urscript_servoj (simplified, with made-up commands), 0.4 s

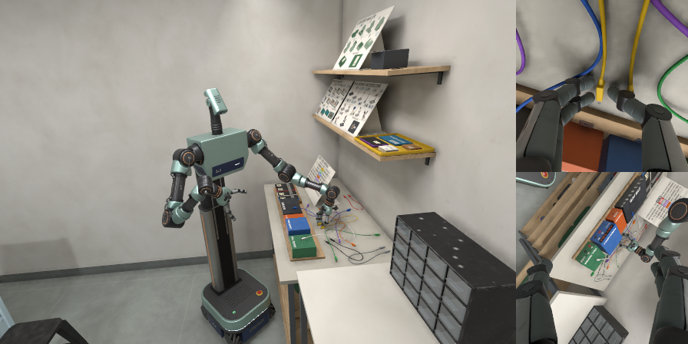R joints 9 28 135 82 -105 -52, 363 -129 1166, 1 71 -70, -23 69 69, 126, tips 0 -75 146, 12 74 147, -12 74 147. L joints 30 24 45 26 -95 137, 469 430 839, -26 -16 -95, 88 -44 -17, 15, tips 0 16 144, 12 -17 147, -12 -17 147. Torso joints 844. Base. Camera 1375 -833 1800, -72 60 -35, 66 74 -8
right: servoj([0.1575, 0.4921, 2.3499, 1.4358, -1.8412, -0.9128])
right: rq_move(0)
right: set_thumb([0.000, -0.075, 0.146])
right: set_index([0.012, 0.074, 0.147])
right: set_middle([-0.012, 0.074, 0.147])
left: servoj([0.5259, 0.4194, 0.7816, 0.4459, -1.6642, 2.3945])
left: rq_move(224)
left: set_thumb([0.000, 0.016, 0.144])
left: set_index([0.012, -0.017, 0.147])
left: set_middle([-0.012, -0.017, 0.147])
set_torso([0.844])
set_base([0.000, 0.000, 0.0000])

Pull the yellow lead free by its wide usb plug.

right: servoj([0.1646, 0.4764, 2.3462, 1.4269, -1.8561, -0.9115])
left: servoj([0.5375, 0.4171, 0.7401, 0.4357, -1.6395, 2.3723])
left: rq_move(212)
left: set_thumb([0.000, 0.021, 0.147])
left: set_middle([-0.012, -0.016, 0.147])
set_base([0.000, 0.000, -0.0002])
